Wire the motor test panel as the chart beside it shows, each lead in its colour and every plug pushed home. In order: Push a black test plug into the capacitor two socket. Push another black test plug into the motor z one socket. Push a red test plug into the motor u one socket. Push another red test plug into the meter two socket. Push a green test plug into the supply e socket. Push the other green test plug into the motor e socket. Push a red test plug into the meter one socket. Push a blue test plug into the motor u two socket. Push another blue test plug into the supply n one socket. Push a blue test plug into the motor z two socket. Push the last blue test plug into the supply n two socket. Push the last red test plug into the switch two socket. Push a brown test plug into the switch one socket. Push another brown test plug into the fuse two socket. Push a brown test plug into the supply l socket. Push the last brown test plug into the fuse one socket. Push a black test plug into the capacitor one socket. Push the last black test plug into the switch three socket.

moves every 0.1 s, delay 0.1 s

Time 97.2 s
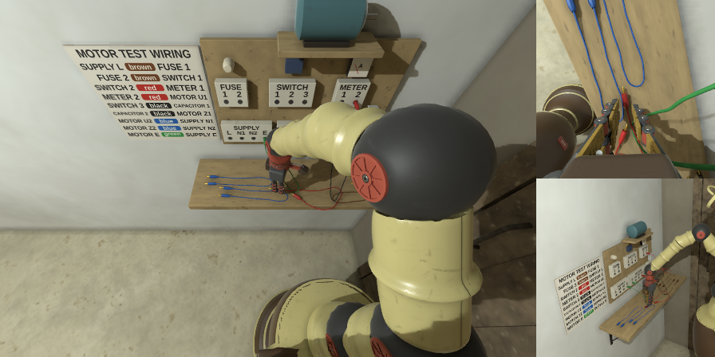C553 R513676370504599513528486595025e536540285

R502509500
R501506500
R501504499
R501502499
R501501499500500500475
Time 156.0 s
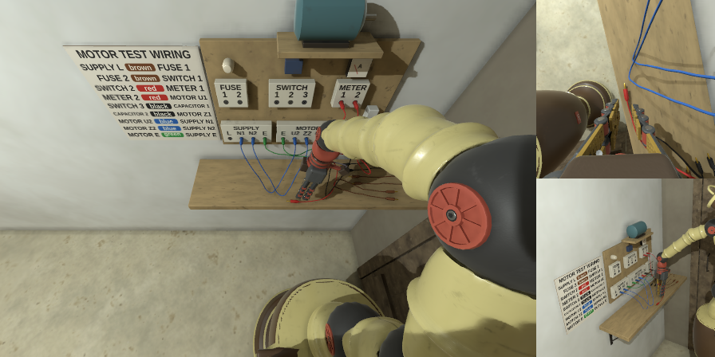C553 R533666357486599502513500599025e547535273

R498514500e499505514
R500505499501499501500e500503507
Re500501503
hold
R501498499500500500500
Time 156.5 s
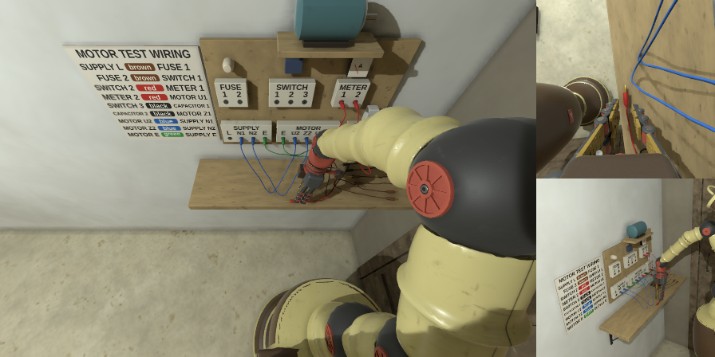C553 R532671357486599501508500600025e547536275

R500501500
R499506500500499500500
R499511500500498500500
R498514500
R498514499
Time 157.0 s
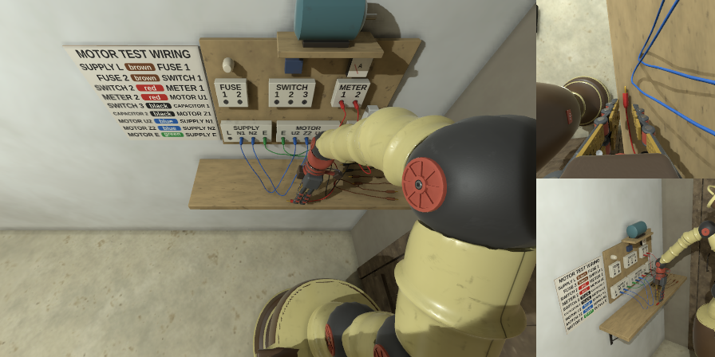C553 R532675358486599501506500600025e547537279

R499512499
R500508499
R500506499
R501503499
R501504499500500500475
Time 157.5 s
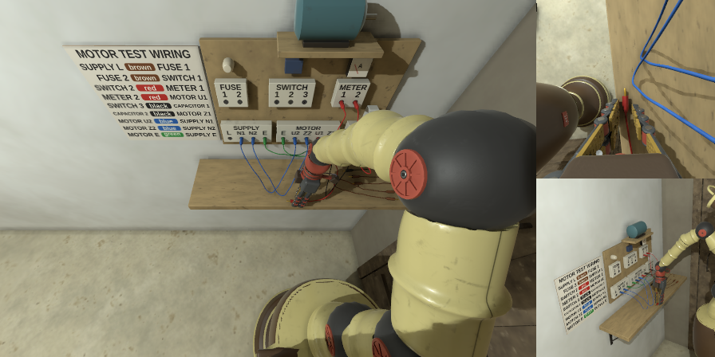C553 R531680358486599501506500600025e546539282

hold
hold
hold
hold
hold
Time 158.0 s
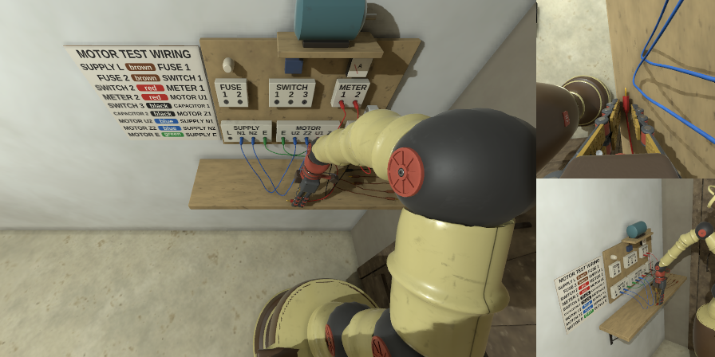C553 R531680358487599499506501600018e546539283

hold
hold
R501502502
hold
hold
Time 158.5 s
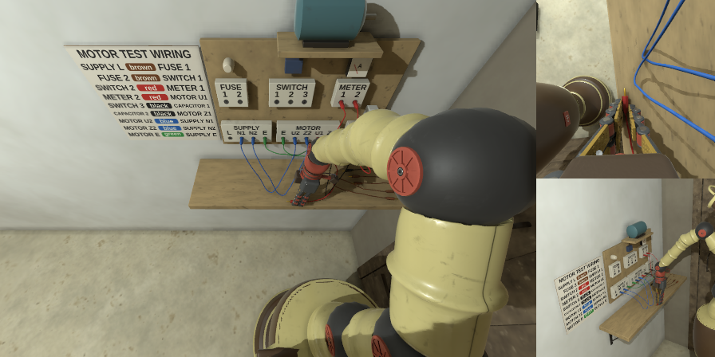C553 R531680358487599499506502600012e546539283

hold
R502491500502501499500
R503479498503503498500
R504465493504508496500
R505460489504513494500
R504464491504516492500
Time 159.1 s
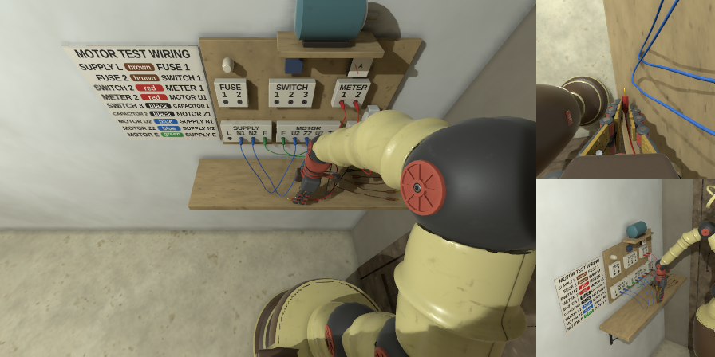C554 R532671355491599505514496599012e547534269

R502471496504517492500
R501474500505517492500
R499471503506517493500
R497467505507517493500
R495463508508517494500
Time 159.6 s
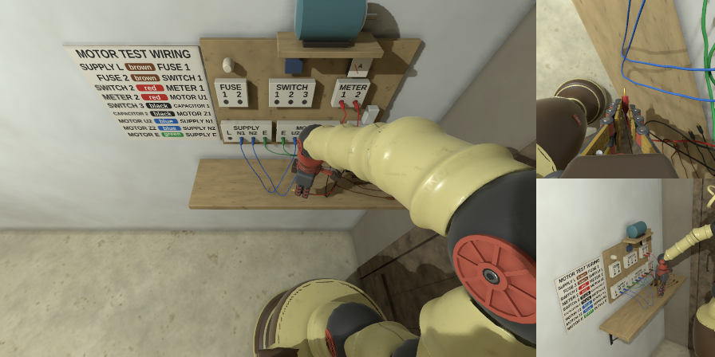C553 R532656355507599515541483589012e547532257

R493459511509517494500
R492456514509517494500
R490451517509517495500
R488449520510517495500
R488449521511516495500
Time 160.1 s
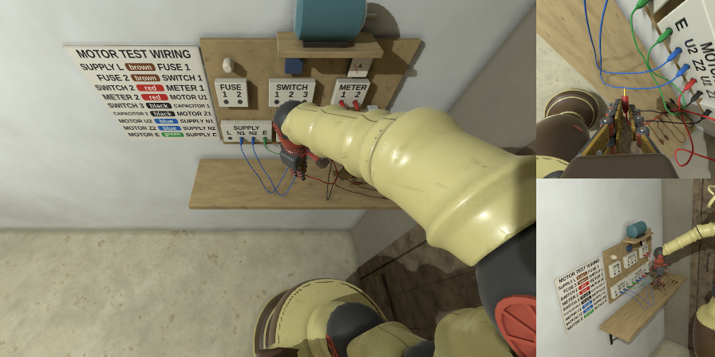C553 R528633363524594526563465569012e547530254

R488451522512516496500
R489455521512516496500
R490459520512515496500
R492465519513515496500
R495470518514515497500
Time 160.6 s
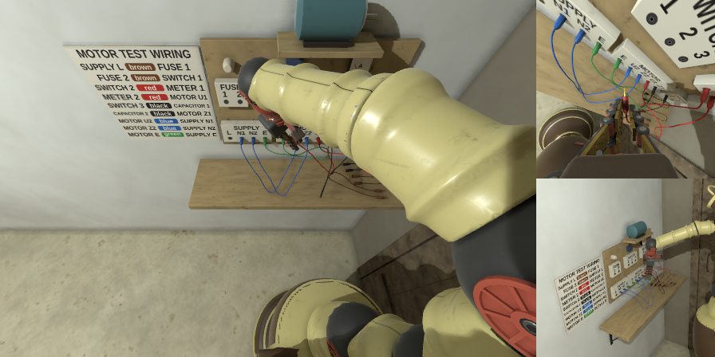C553 R521610374539585536576448540012e543530260

R497477517515514497500
R499483518514513498500
R499492521513511498500
R500499524511510498500
R501503521508506499500
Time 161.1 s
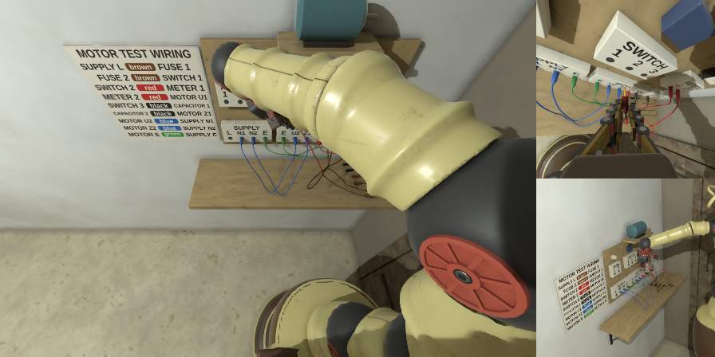C553 R519602384552573544579439508012e538532268

R502504514505503499500
R502501505
R502499500501500500500
hold
hold
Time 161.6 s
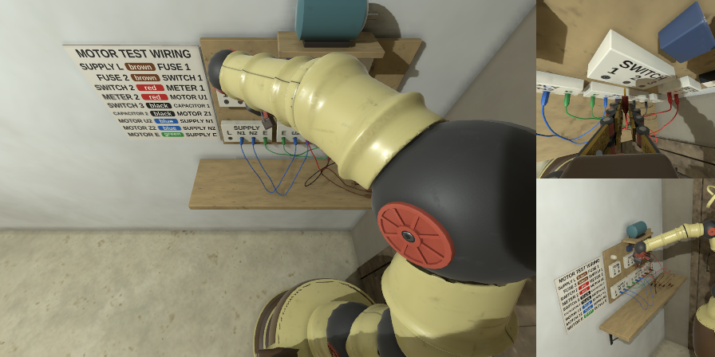C553 R520603389555570546578438500012e536532270

hold
hold
hold
R503497503
R504496507
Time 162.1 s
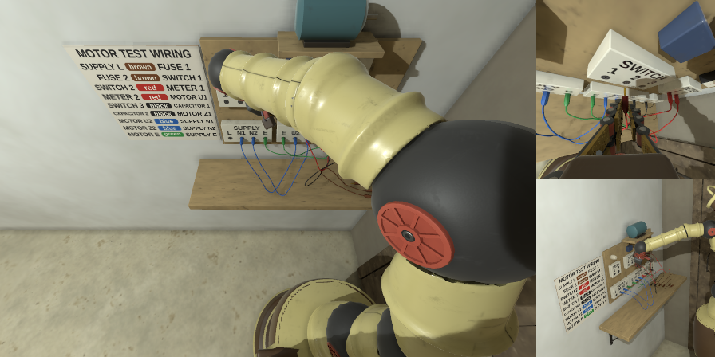C553 R520603389555570546578438501012e536532271

R503497508
R502498505
R501498503
R500497502
R499497502
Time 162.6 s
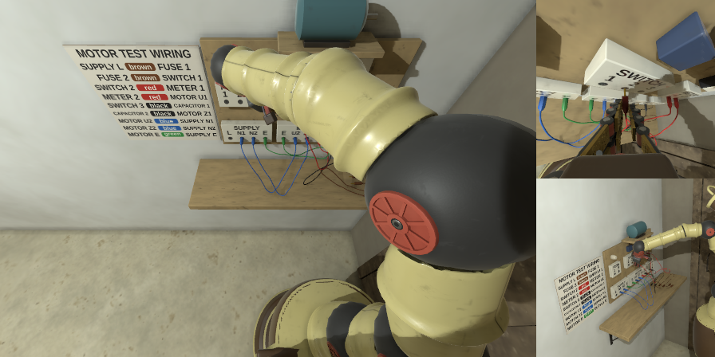C553 R520603393555570546579438501012e535533273

R498495501
R497493501501500501500
R496492501
R496492502
R497492503
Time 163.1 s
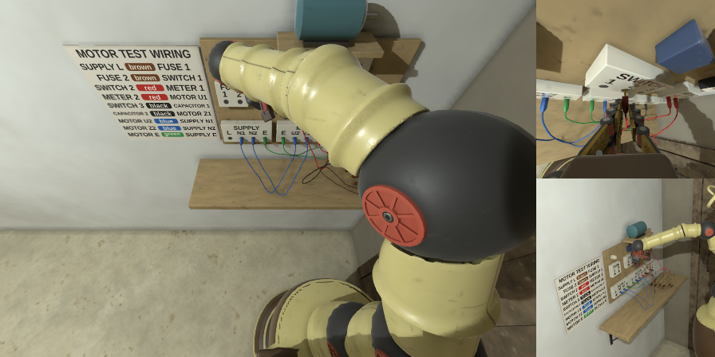C553 R519601393555571544579438500012e534533274

R498494505
R499496506
R501498507
R501498509
R501498510
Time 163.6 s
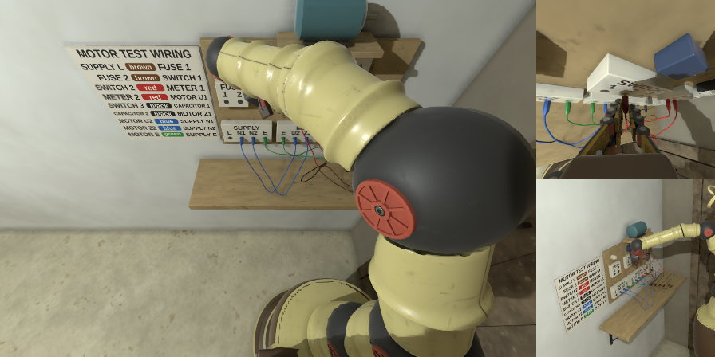C553 R518600396555571544579438500012e533534277

R501498510
hold
hold
R501499504
R501499502
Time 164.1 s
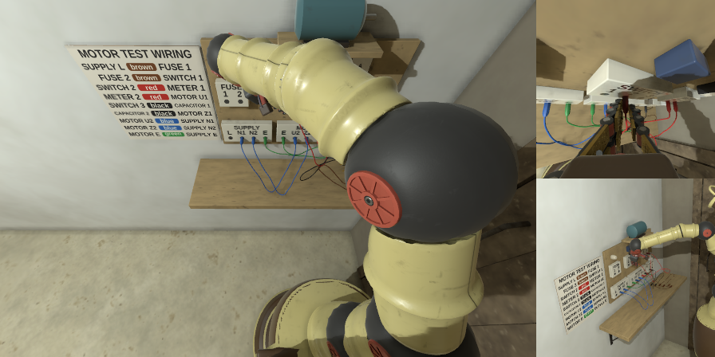C553 R518600398555571544579439500012e533534279

R501499501
hold
R501499501501499500500
hold
R501499502501499500514
R501499502501499500509
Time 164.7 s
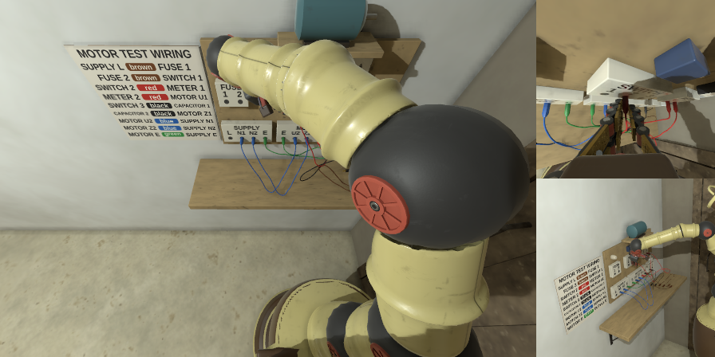C553 R518600397555570545579438500012e533534277

hold
hold
hold
hold
R501496496
R499493492500500501500
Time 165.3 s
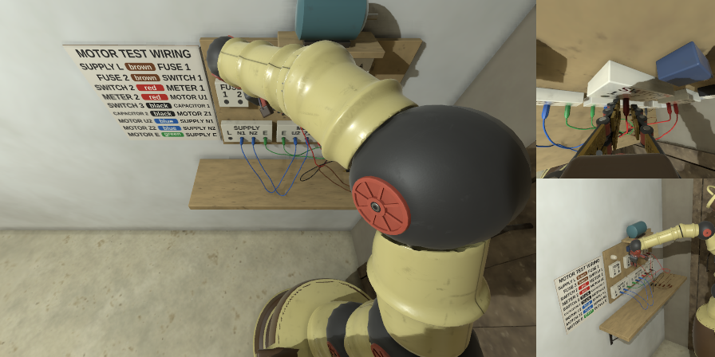C554 R518601396555570546579438500021e533534275

R497489486501501502500
R500486474503505505500
R507486464505509508500
R521493462506511511500
R533501465506512513500
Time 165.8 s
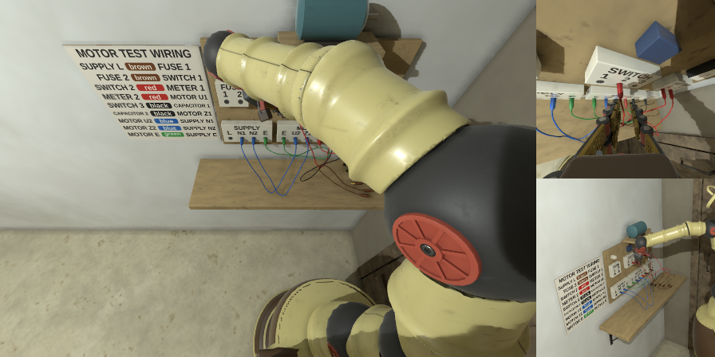C553 R521596384552572545584447488021e540531264

R540509469506513513500
R540512471505514513500
R538516473505514512500
R538517474505514512500
R538519475505515512500
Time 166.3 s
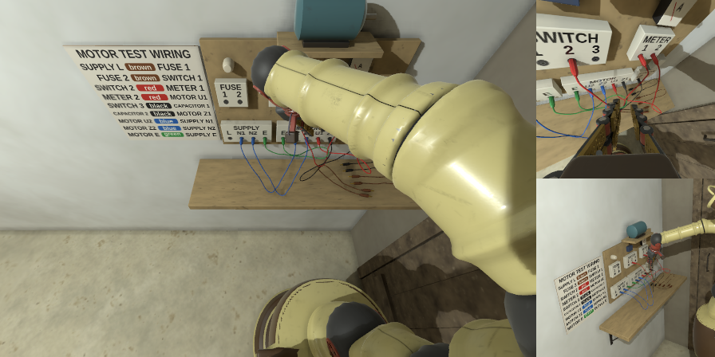C553 R540603370545579542588469463021e550530246

R538520476505515512500
R537522477505515512500
R536524479505515511500
R535525480504515511500
R534527481504515511500
